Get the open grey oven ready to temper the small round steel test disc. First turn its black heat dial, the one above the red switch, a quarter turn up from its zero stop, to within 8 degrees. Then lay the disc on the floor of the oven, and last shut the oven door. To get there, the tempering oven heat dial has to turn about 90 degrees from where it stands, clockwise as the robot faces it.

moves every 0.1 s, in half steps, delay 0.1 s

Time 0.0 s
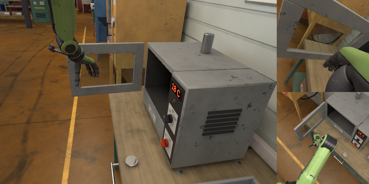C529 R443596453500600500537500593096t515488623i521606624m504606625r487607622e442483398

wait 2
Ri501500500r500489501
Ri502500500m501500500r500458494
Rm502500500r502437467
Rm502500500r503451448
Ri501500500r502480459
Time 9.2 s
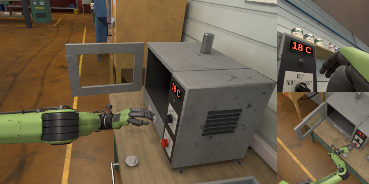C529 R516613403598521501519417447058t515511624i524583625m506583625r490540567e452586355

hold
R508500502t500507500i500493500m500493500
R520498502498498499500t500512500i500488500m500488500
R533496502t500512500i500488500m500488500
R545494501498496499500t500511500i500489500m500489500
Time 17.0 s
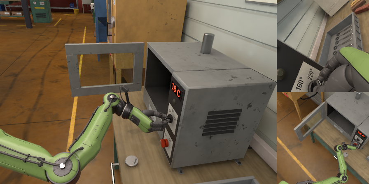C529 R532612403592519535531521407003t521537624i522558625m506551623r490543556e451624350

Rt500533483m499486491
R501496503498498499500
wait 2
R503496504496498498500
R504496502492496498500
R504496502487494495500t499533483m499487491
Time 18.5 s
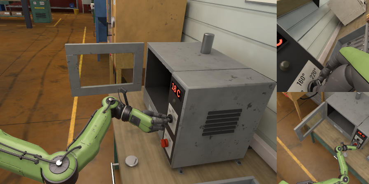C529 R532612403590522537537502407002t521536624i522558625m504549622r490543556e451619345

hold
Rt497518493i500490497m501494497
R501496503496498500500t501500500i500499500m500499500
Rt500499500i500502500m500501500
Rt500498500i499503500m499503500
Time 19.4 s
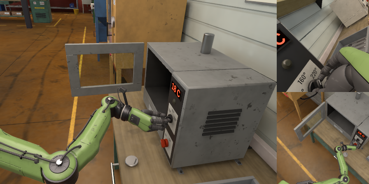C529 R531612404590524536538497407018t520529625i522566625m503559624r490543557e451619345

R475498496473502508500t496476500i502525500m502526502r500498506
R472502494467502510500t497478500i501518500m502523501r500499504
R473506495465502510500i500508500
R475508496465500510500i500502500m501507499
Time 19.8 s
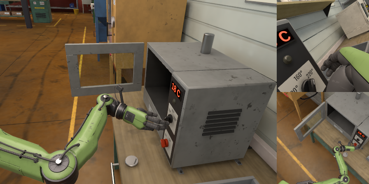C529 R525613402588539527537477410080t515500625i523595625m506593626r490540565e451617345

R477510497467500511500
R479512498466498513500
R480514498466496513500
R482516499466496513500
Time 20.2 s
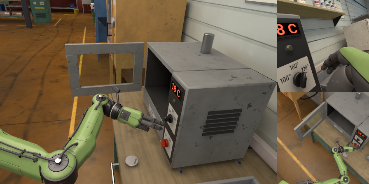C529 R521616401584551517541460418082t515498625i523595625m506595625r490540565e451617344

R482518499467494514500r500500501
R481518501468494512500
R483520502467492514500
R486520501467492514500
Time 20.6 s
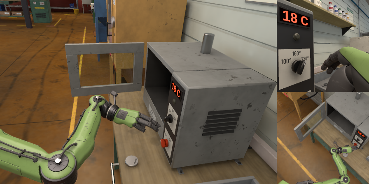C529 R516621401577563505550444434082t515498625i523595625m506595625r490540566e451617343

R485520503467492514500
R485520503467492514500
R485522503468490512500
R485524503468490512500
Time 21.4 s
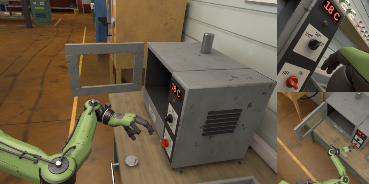C529 R510631401564574482569433472082t515498625i523595625m506595625r490540566e450619343

R486526504470488513500
R487524502470488513500
R487526502467488514500
R485526503469486515500
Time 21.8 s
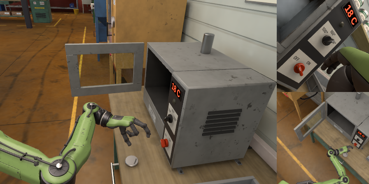C529 R506637400558575468578438497082t515498625i523595625m506595625r490540566e449623343

R485526503470486513500
R487526502470486513500
R487526502470486513500
R487526502470486513500
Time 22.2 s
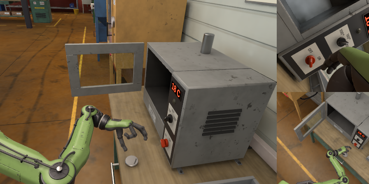C529 R503643401555571456583448520082t515498625i523595625m506595625r490540566e448626343

R487526502470486513500
R487526502470486513500
R487528502470486513500
R488528501470486513500
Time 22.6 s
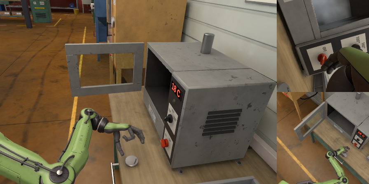C529 R501648400553566447584461537082t515498625i523595625m506595625r490540566e448629343

R488526501470486513500
R487524502471486512500
R488520501476486510500
R491516500480490507500
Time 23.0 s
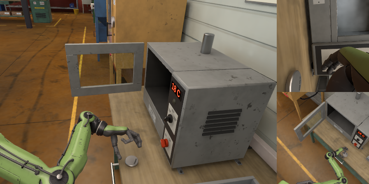C529 R498654400554558439582481554082t515498625i523595625m506595625r490540566e446633343

R493512501485492506500
R496506503491496504500
R499502502
R500500500500500500500
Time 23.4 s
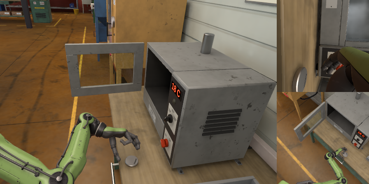C529 R497655400555555437580488559082t515498625i523595625m506595625r490540566e445635343

hold
hold
R504508500
R511518501500498500500
R515528501501496503500
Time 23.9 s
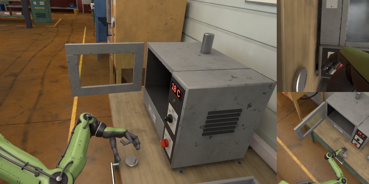C529 R498656400555555437580488559082t515498625i523595625m506595625r490540566e445635343

R515532501501494503500
R511532501502496501500
R506526501504496502500
R504520502
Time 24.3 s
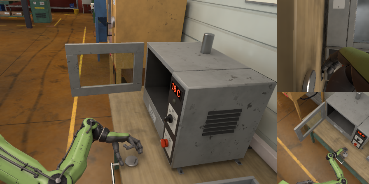C529 R501662400556556439578489562082t515498625i523595625m506595625r490540566e444636341

R502516501501498503500
hold
hold
hold
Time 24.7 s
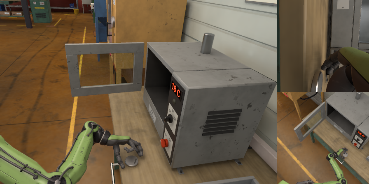C529 R501666400556557440577489563082t515498625i523595625m506595625r490540566e444637341

Rt500507500i500491500m500491500
Rt500511500i500488500m500488500
Rt500510500i500488500m500488500
Rt500510500i500488500m500488500
Rt500509500i500495500m500495500
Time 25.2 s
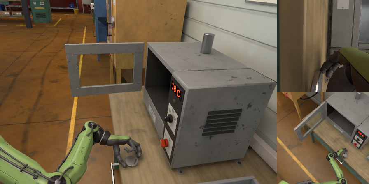C529 R501666400556557440577489563059t515508625i523582625m506582625r490540566e444637341

Rt500497500i500501500m500495500
Rt501510499i499494499m500496499r500500499
Rt502525496i499485498m500489497r500500497
Rt503537491i499480496m499486495
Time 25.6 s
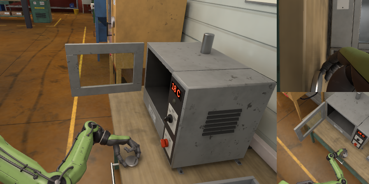C529 R501666400556557440577489563053t515510625i524581625m506576625r490540566e444637341

Rt503534492r500500497
R498496499500502500500t503533492i497473495m500491498r500500497
R500492500t503525495i497475497m500497501r500500497
R501482503498502499500t504519497i497477498m500501502r500500497
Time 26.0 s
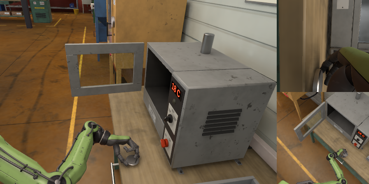C529 R501666400556557440578489562040t514517624i525584625m506561620r490540562e444637341

R501470503498504499500t504512498i498481498m500506502r500501497
R501464507t503508499i498483498m501507502r500501497
R503462515498500499500t502506499i498486498m501507502
R508466515498498499500t501506500i498488499r500501498
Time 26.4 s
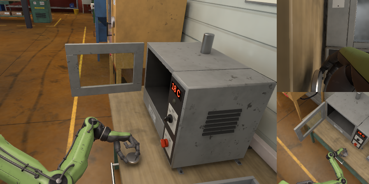C529 R502659401555557438579489560046t516513624i525581626m506566623r490541558e445637344

R507478513500498500500t500510499i498488499
R502488508t500515499i498486499m500499500r500502499
Rt501522497i498484498m499495499
Rt501524496
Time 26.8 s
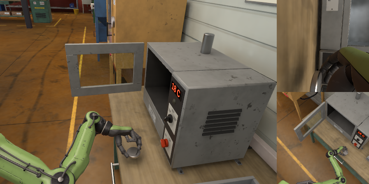C529 R503656404555557439578490561048t516511625i525580626m507569624r490542556e445638346

Rt501521497
Rt501518498i498484498m501500500
R501496503501498498500t502513499i498486498m500503501
R504490509501496498500t502511499i498487498m500504501
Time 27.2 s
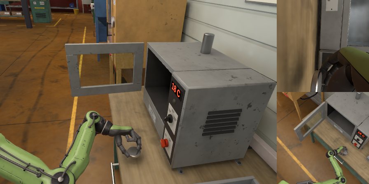C529 R503655404556557439578490562045t515513625i525581626m506565623r490543556e445638346

R509478521500494500500t502509499i498488498m500504501
R517468536501490503500t501511499m500502500
R525458550502484501500t500516498i498487498m500499499
R535448562500480500500t500520497i498486498m500497499
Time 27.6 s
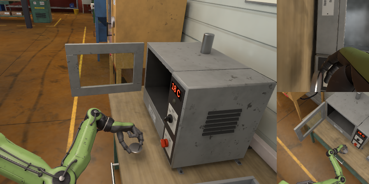C529 R506651408558557442575490565048t516511625i525580626m506569624r490543556e445640350

R541442568500476500500t501522497i498484498m500496499
R543442571501476498500
R548446571501476498500t502519498i498484498
R553450570501478498500t502516498i498484498m500501500
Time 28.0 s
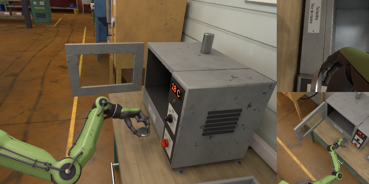C529 R516638425568558454562490578044t515513624i525581626m506565623r490543556e445643369

R560456569501478498500t502514498i498485498
R566464567501480498500t501513499i498486498m500502501
R570476563501482498500m500502501
R572486557501484498500
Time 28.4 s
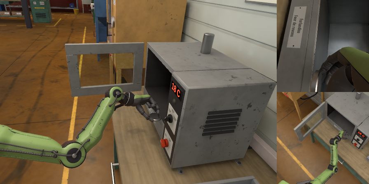C529 R529631439573558464551489585046t516513625i525581626m506566623r490543556e445639384

R570496547501486498500i498486498
R564504537499488497500t501515498
R555510530500488496500
R547516523502490496500t501517498i498485498m500499500
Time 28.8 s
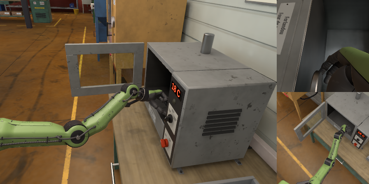C529 R544630449577558472541489590047t516512625i525580626m506567624r490543556e445627398

R536518517501492498500
R522518510501494498500
R509518505500496500500t501516498i498486498
R502516501
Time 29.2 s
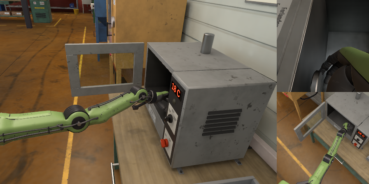C529 R553634454579556477535489593046t516512625i525580626m506566624r490543556e445614405

R500508500499500502500
R498502499t501515498
Rt502514498m500501500
hold
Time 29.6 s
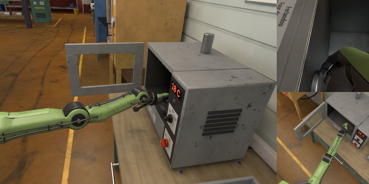C529 R553636454579557477535489593046t515512625i524580626m506566624r490543556e445613405

hold
R500500500t501508500i499493500
Rt500501500i500501500m500499500
R500500500500500500500t500499500i500502500m500501500
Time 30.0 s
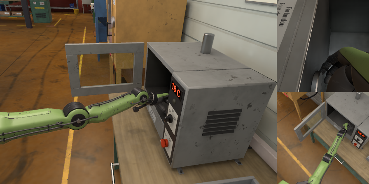C529 R553636454579557477535489593047t516512625i524581626m506567624r490543556e445613405

R500498500t500497500i500502500m500503500
R500490500t500496500i500503500m500505500
R500478500501500498500t500493500i500507500m500513501r500499502
R497456501501500494500t500487499i500514499m500523501r500498506
R489438503500500491500t500482499i500520498m500528501r500497507
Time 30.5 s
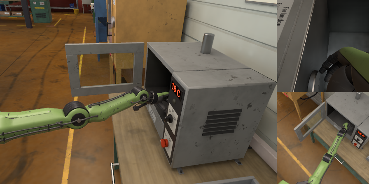C529 R553633454579557477535489593058t515507625i524586626m506574624r490543556e445612405

R473424513500498491500i500514499m500522500r500499506
R458414523499496493500i499506500r500500504
R443416530500494496500t500499500
R434422535502492496500
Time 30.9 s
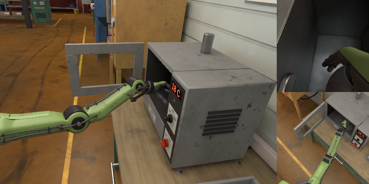C529 R546615457583551479532486594096t515489623i524605625m506604625r490541565e444618405

R428428536502492496500
R425432537502490496500
R424436539502490496500
R422438540504488497500r500499501
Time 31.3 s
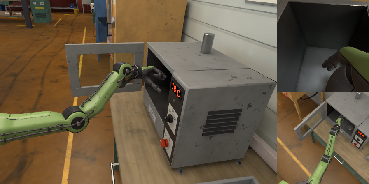C529 R530599466586549486525484596096t515489624i523603625m506604625r490541565e441620410

R420440539504488497500
R417442539505486496500
R417444539505486496500
R416446538506486497500
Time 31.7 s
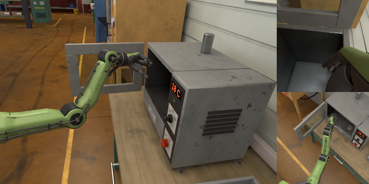C529 R512586475588547497514480597096t515490624i523603625m506604625r490540566e437619416

R416448538506484497500
R413452539505484496500
R413454539505482496500
R412454541506482497500
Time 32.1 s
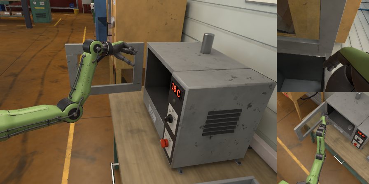C529 R493575483589544510501476597096t515489624i523603625m506604625r490540566e430618424

R412456541506482497500
R409460542506480497500
R409462542506480497500
R408466544505480496500
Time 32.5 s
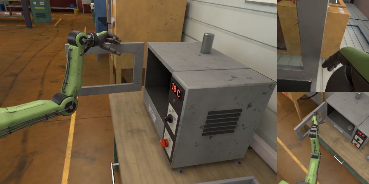C529 R473565493588541524487472595096t515489624i523603625m506604625r490540566e421615433

R406468543506480494500
R406470543507480495500
R405474544507478495500
R404478543507478495500
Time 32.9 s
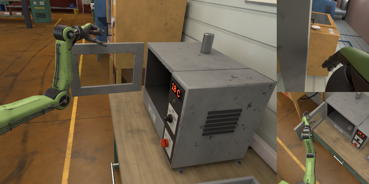C529 R455559501585537538473468591096t515489624i523603625m506604625r490540566e413614439

R402482542508478498500
R402486542508478498500
R403494541509478496500
R401504540513478498500
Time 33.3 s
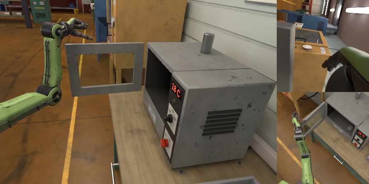C529 R434555511578532553458464583096t515489624i523603625m506604625r490540566e401614445

R401518535516478500500
R408530527517480502500
R426544515518484505500
R448550504519490506500
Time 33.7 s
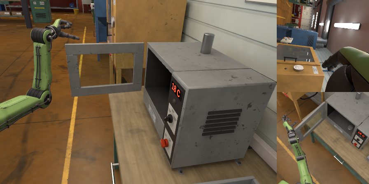C529 R410559519568524569445454570096t515489624i523603625m506604625r490540566e384626447

R471542498515494506500
R487526495509498505500
R495514497
hold
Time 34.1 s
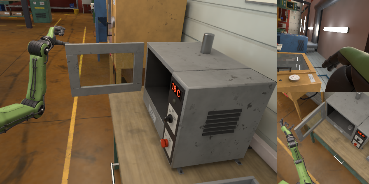C529 R405567519564519574444446563096t515489624i523603625m506604625r490540566e378636445

hold
hold
R500500491499500502500
R502500483498500504500
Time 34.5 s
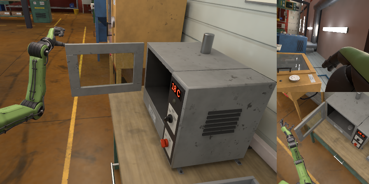C529 R405567518564520574444446563096t515489624i523603625m506604625r490540566e378636445

R507498470499502506500
R513496459499504506500
R521496445502506505500
R526496435503508504500
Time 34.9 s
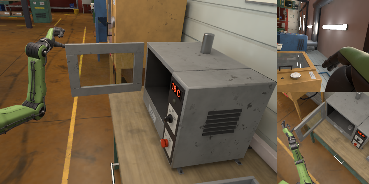C529 R407567510565522573448443564096t516490624i523603625m506604625r490540566e382637444

R536496424502510505500
R546498420502514505500
R553500419501518503500
R558500422501520503500
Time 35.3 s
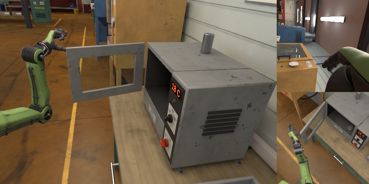C529 R417566492571523566457441568096t516490624i523603625m506604625r490540566e392639441

R565498426500522504500
R569498431500524504500
R572498434501524503500
R576498439499526502500
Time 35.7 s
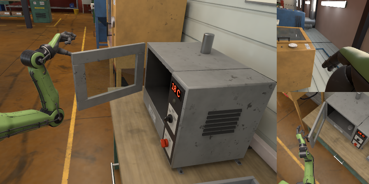C529 R430566478580525555468440573096t516490624i523603625m506604625r490540566e405638436

R579500443498526504500
R581500446498526504500
R585500453496526503500
R587500456495526504500
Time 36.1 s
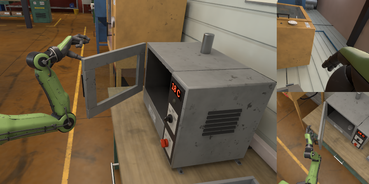C529 R450566464589528536487440579096t516490624i523603625m506604625r490540566e426635422

R588500459497526505500
R589498462498524504500
R592500465496524503500
R593500466498522504500
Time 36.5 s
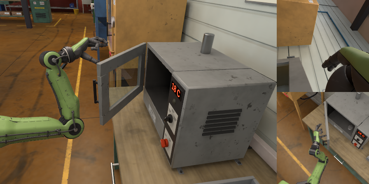C529 R470566455593532518504442581096t516490624i523603625m506604625r490540566e438632409

R593500471498520504500
R594500474498518504500
R594500478499516502500
R596498479499514502500
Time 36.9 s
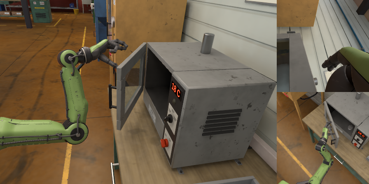C529 R488566450594534505517443581096t516490624i523603625m506604625r490540566e443629401

R595498483502512501500
R591498488502510501500
R583500490503508499500
R572498493
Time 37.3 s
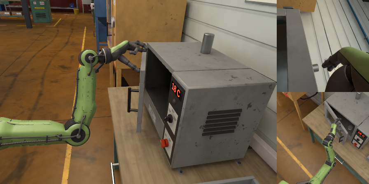C529 R509566446593536497525443578096t516490624i523603625m506604625r490540566e447625395

R561498497504504497500
R551498498
R544498499504502497500
R537498499
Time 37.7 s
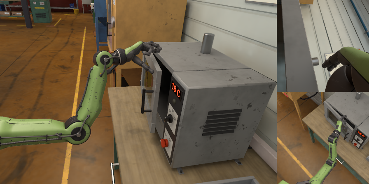C529 R522566445594535495526441576096t516490624i523603625m506604625r490540566e448622394

R530498498503500499500
R525498500503500499500
R522498501503500499500
R518500501503500499500
